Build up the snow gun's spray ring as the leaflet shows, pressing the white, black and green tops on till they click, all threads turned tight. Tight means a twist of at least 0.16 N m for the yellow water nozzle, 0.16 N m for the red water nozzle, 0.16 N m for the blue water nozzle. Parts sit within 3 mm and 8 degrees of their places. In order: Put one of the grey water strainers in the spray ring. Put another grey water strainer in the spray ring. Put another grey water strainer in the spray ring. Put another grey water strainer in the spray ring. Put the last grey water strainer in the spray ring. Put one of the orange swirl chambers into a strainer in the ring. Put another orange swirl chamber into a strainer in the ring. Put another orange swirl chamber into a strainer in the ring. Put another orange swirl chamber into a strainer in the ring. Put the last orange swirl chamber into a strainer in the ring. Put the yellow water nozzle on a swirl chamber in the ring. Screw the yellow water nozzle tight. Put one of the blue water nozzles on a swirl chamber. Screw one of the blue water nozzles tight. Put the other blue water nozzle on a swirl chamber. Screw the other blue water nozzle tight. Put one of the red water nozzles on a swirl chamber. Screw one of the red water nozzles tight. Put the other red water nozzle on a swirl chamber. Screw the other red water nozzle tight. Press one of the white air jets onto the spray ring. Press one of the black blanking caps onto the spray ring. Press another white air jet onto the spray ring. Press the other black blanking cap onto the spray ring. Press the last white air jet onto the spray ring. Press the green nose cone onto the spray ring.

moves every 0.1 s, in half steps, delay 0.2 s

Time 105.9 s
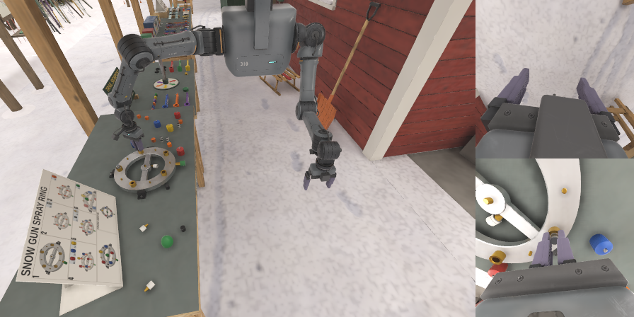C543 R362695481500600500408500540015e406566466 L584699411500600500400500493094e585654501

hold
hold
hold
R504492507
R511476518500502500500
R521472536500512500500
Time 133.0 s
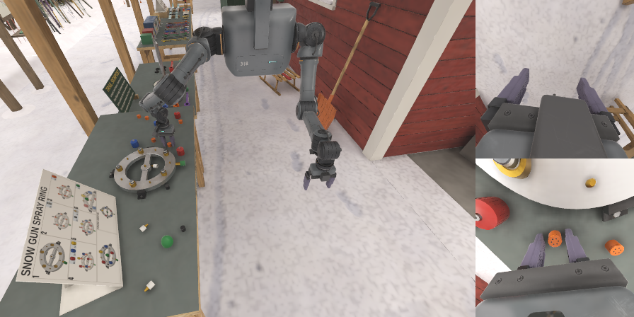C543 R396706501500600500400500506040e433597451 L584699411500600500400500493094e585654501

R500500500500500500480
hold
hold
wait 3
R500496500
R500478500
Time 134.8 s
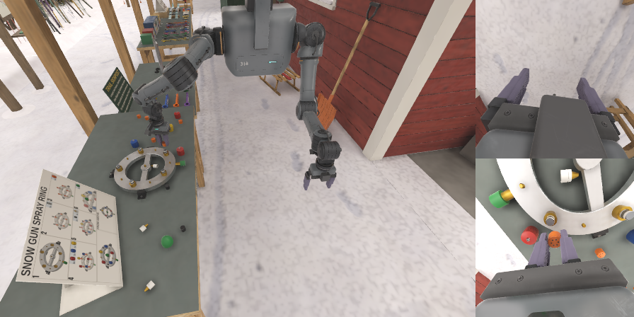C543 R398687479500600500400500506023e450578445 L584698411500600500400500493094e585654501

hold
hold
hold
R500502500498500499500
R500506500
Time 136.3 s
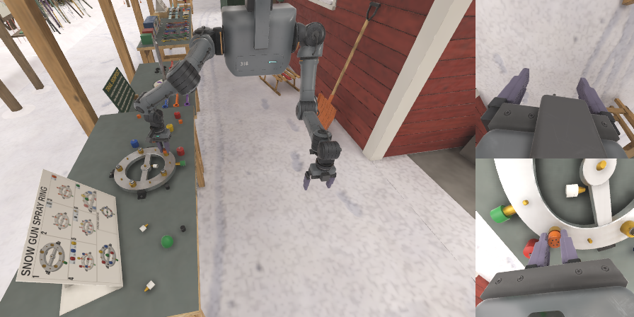C543 R399694475500600499400500506023e451582445 L584699411500600500400500493094e585654501

hold
hold
hold
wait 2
R500486500
R500464500e499468498 Le500502500
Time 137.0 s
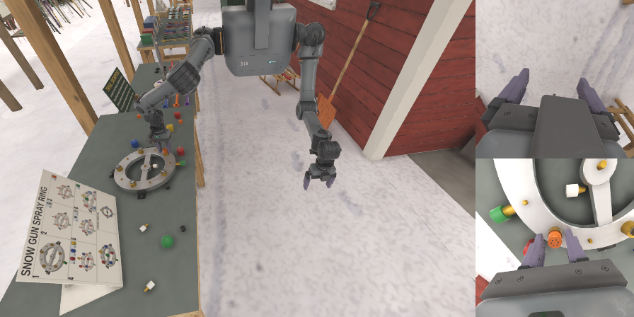C543 R399694475500600499400500506039e450582445 L584699411500600500400500493094e585654501

R500450513
R500446537
R503460566
R503486589
R504504601
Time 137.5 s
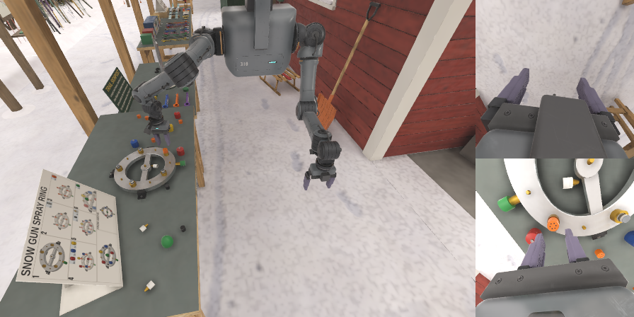C543 R399683480500600498400500506039e450575445 L584698411500600500400500493094e585654501

R505508603
R505508603
R503508603
R503508603
R503508603502500499500e397516561
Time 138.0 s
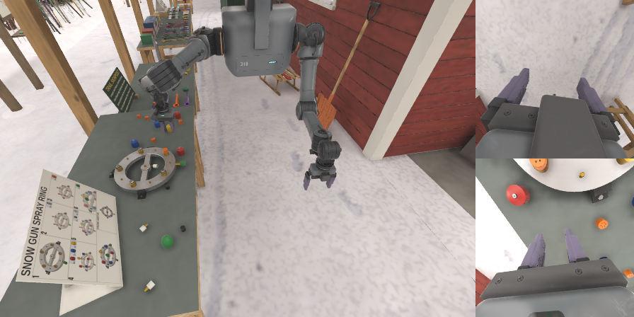C543 R400684508500600499400500506039e432582449 L584698411500600500400500493094e585654501

R505508603e389498576
R504508601e396504585
R505508603e398498601
R506506605e407498610
R504510599e425506607
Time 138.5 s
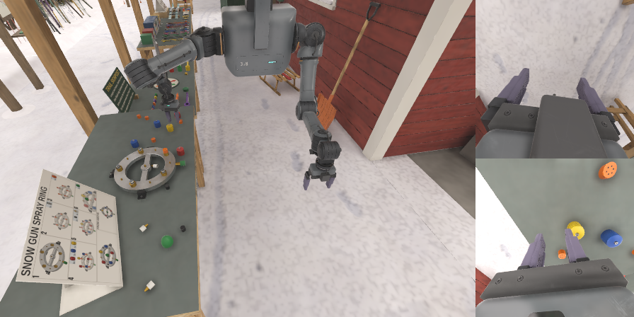C543 R401687537500600499400500506039e404587468 L583699411500600500400500493094e585654501

R503516589e440502603
R503522568e454490593
R501530539e469482572
R501528516e483486540
Re495496512
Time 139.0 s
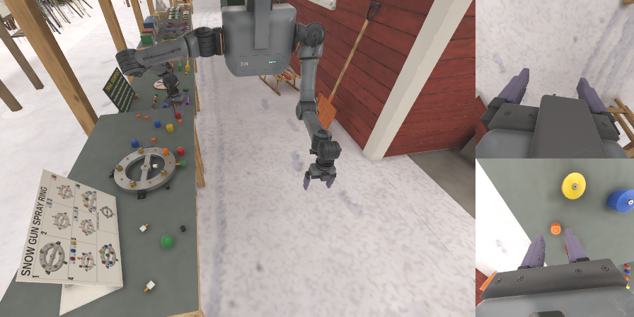C543 R402691560500600499400500506039e384586497 L584699411500600500400500493094e585654501

R500502500
hold
hold
R500512500e495492510
R498526499e491486526
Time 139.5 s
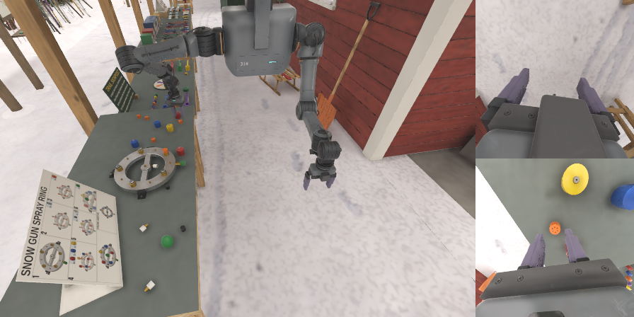C543 R402694561500600499400500506039e382584503 L584699411500600500400500493094e585654501

R498532499e488484531
R500530500e489488534
R502530499e492492536
R500528500e493496533
R501524502e493496525
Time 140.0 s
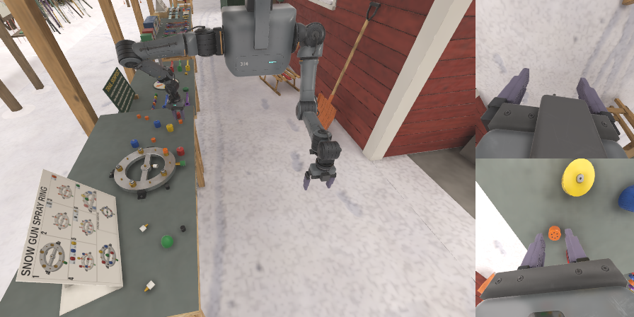C543 R401701561500600499400500506039e379581509 L584699411500600500400500493094e585654501

R500520500e495500520
Re497498511
hold
R500500500
hold
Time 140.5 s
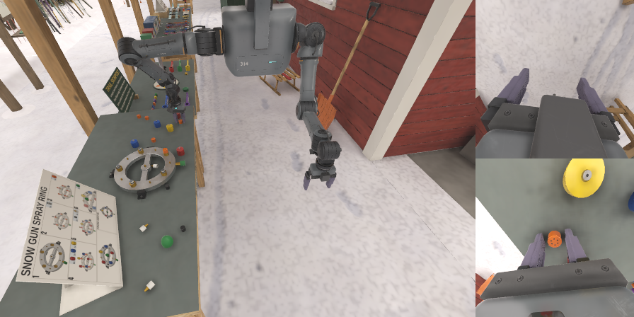C543 R401706561500600499400500506039e378581516 L584699411500600500400500493094e585654501

R500500500502500499480
hold
hold
hold
hold
hold
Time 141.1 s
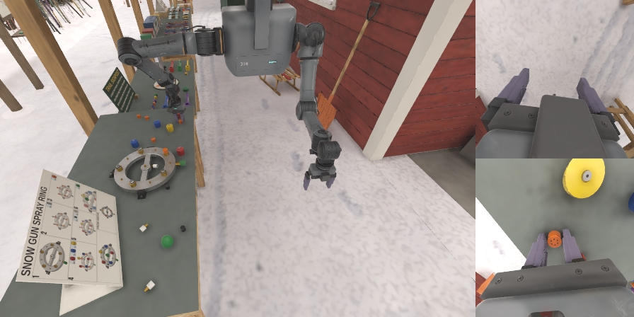C543 R401706561500600500400500506024e378580516 L584698411500600500400500493094e585654501

R500496500
R500476494
R501454481
R501446452
R500448423
R501458404
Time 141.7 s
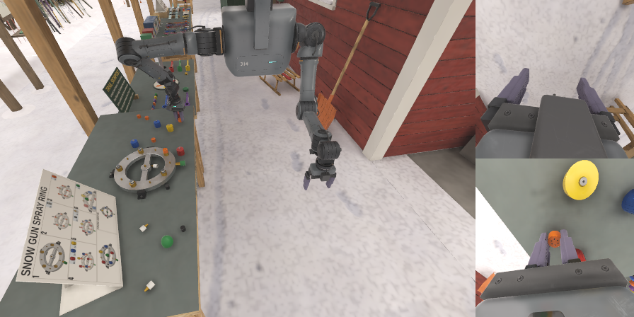C543 R402701559500600500400500506023e379579509 L584699411500600500400500493094e585654501

R503468395
R502476393
R502482393
R502486393
R502486393
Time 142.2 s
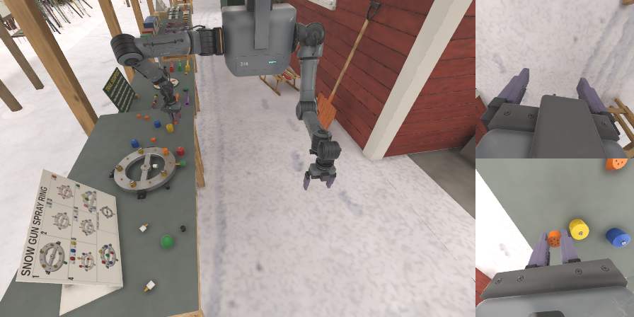C543 R402690533500600500400500506023e393568480 L584699411500600500400500493094e585654501

R502488391
R502492391
R502494391e570460463
R501494389e565462473
R500494392e562470476
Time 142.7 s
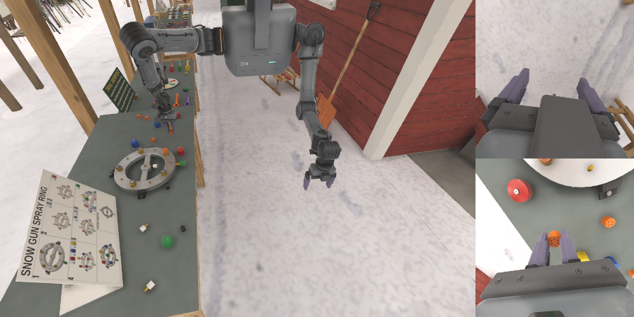C543 R403686503500600500400500506023e415555461 L584698411500600500400500493094e585654501

R502494393e556478479
R502496391
R499498390e567504472
R499500390e584528461
R504502393498500501500e585540463
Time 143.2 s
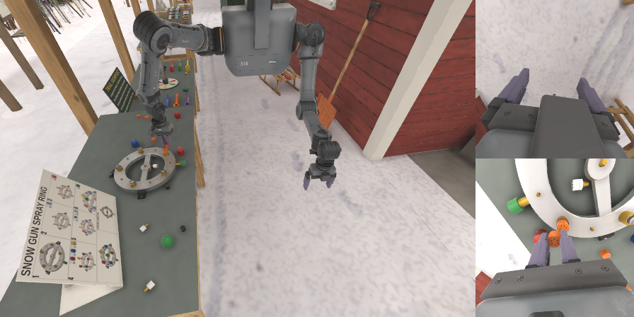C543 R403685473500600500400500506023e431548455 L584698411500600500400500493094e585654501

R504506399e575546470
R501510410e562556476
R501518433e539556482
R502522458e524544489
R499514482e511526495
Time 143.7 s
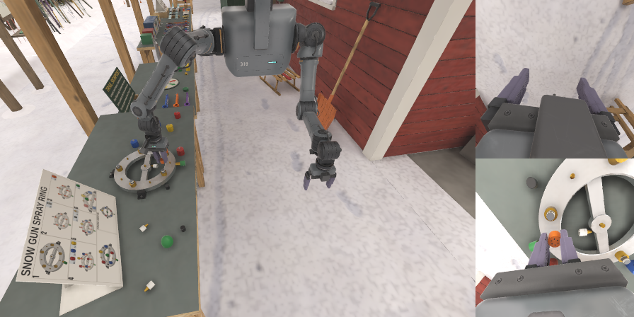C543 R404686442500600500400500506023e454562445 L584698411500600500400500493094e585654501

R498504494
hold
hold
R500504500
R500506500e510514497
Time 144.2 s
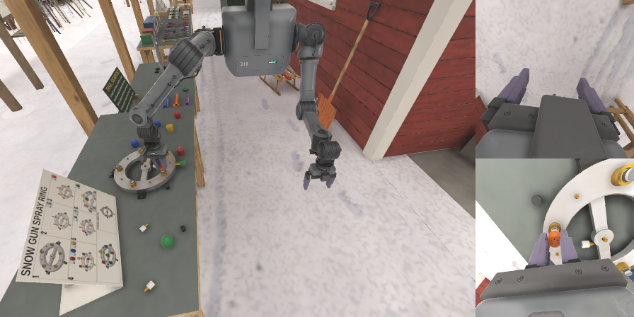C543 R404689438500600500400500506023e456565445 L584698411500600500400500493094e585654501

R498510501e513522496
R500514500e510522497
R500514500
R500514500
R500514500
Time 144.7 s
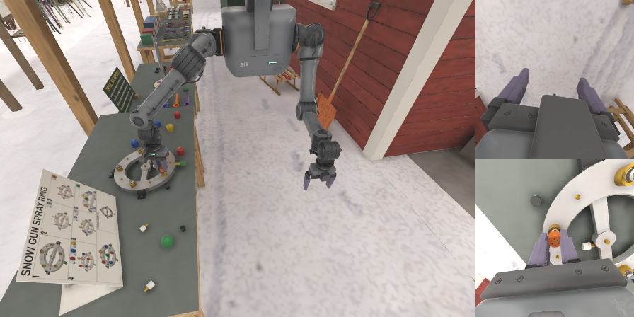C543 R404692438500600500400500506023e457570444 L584699411500600500400500493094e585655501

R500512500
R500506500
hold
hold
R500502500500500500517
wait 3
